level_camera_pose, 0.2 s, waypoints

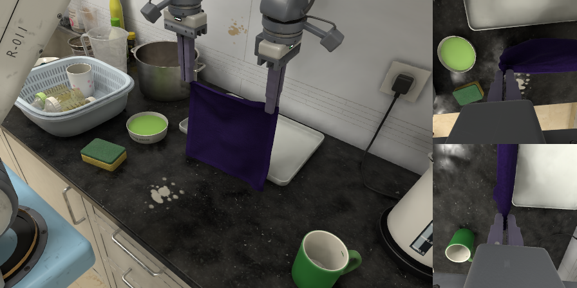R 129 317 509, 7 100 6, 60 -9 79, 4. L -43 324 624, 4 100 2, 79 -2 -61, 2. Camera 561, 4 64 77, 100 -7 0
R532579377507600506560491579004 L489581406504600502579498439002

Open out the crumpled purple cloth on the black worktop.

R532579377507600506560491579000 L489581406504600502579498439004
